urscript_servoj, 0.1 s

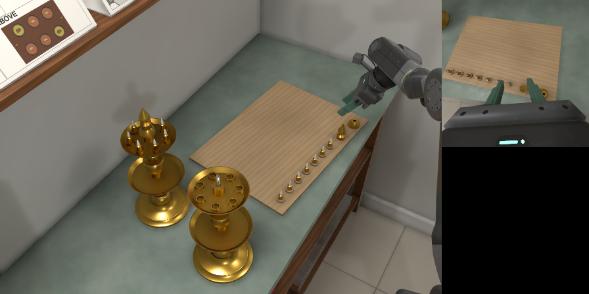R joints 65 47 57 34 62 -73, 397 -582 964, 56 -4 -83, -7 -100 -1, 49. Torso joints 411. Base. Camera 346 550 1912, 26 -65 -72, -94 -34 -4
servoj([1.1271, 0.8183, 0.9994, 0.5868, 1.0846, -1.2731])
rq_move(140)
set_torso([0.411])
set_base([0.000, 0.000, 0.0000])

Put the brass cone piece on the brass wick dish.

servoj([1.1724, 0.9115, 0.9074, 0.5851, 1.0733, -1.2715])
